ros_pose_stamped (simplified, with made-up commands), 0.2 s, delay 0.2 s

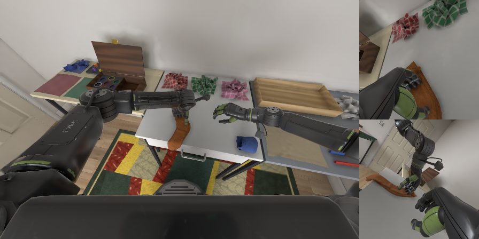R 452 -203 851, 22 45 -87, 39 77 50, 24, tips 15 27 124, 21 66 125, 4 66 125, -13 67 122, -27 68 110. L 485 -25 805, -23 -8 -97, -92 -32 24, 56, tips 15 -11 124, 21 -83 125, 5 -82 125, -13 -82 122, -27 -85 110. Base. Head 0 55. Camera 94 -2 1362, 57 0 -82, 0 -100 0
right_pose: {position: {x: 0.4524, y: -0.2027, z: 0.8515}, orientation: {x: 0.223, y: 0.940, z: 0.251, w: 0.057}}
right_gripper: {position: 0.0244}
right_thumb: {thumb_x: 0.0149, thumb_y: 0.0267, thumb_z: 0.1240}
right_index: {index_x: 0.0207, index_y: 0.0658, index_z: 0.1253}
right_middle: {middle_x: 0.0045, middle_y: 0.0664, middle_z: 0.1253}
right_ring: {ring_x: -0.0127, ring_y: 0.0673, ring_z: 0.1218}
right_little: {little_x: -0.0273, little_y: 0.0684, little_z: 0.1096}
left_pose: {position: {x: 0.4849, y: -0.0255, z: 0.8055}, orientation: {x: 0.810, y: -0.574, z: -0.070, w: 0.098}}
left_gripper: {position: 0.0560}
left_thumb: {thumb_x: 0.0150, thumb_y: -0.0115, thumb_z: 0.1244}
left_index: {index_x: 0.0214, index_y: -0.0827, index_z: 0.1249}
left_middle: {middle_x: 0.0047, middle_y: -0.0822, middle_z: 0.1252}
left_ring: {ring_x: -0.0127, ring_y: -0.0821, ring_z: 0.1219}
left_little: {little_x: -0.0275, little_y: -0.0847, little_z: 0.1097}
base: {forward: 0.0000, left: 0.0000, turn_left: 0.000}
head: {pan: -0.002, tilt: 0.961}

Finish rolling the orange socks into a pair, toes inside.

right_pose: {position: {x: 0.4525, y: -0.2028, z: 0.8515}, orientation: {x: 0.224, y: 0.940, z: 0.251, w: 0.057}}
right_thumb: {thumb_x: 0.0149, thumb_y: 0.0269, thumb_z: 0.1239}
right_index: {index_x: 0.0213, index_y: 0.0654, index_z: 0.1252}
right_ring: {ring_x: -0.0125, ring_y: 0.0671, ring_z: 0.1219}
right_little: {little_x: -0.0273, little_y: 0.0686, little_z: 0.1096}
left_pose: {position: {x: 0.4972, y: -0.0350, z: 0.8038}, orientation: {x: 0.810, y: -0.574, z: -0.069, w: 0.101}}
left_gripper: {position: 0.0575}
left_thumb: {thumb_x: 0.0150, thumb_y: -0.0109, thumb_z: 0.1244}
left_index: {index_x: 0.0215, index_y: -0.0840, index_z: 0.1257}
left_middle: {middle_x: 0.0049, middle_y: -0.0831, middle_z: 0.1253}
left_ring: {ring_x: -0.0119, ring_y: -0.0827, ring_z: 0.1218}
left_little: {little_x: -0.0274, little_y: -0.0847, little_z: 0.1097}
base: {forward: -0.0001, left: 0.0000, turn_left: 0.001}
head: {pan: -0.004, tilt: 0.961}
